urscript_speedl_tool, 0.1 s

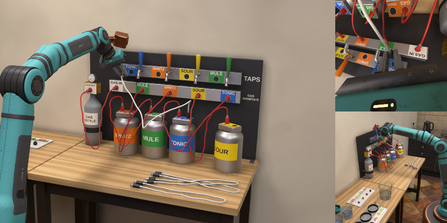R -197 336 2041, 47 77 44, -88 40 25, 14. Camera 1493, 1 24 97, 100 -3 0

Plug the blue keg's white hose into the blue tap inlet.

speedl(in_tool([-0.087, 0.000, 0.062, 0.02, -0.03, 0.04]), a=5)
rq_move(255)
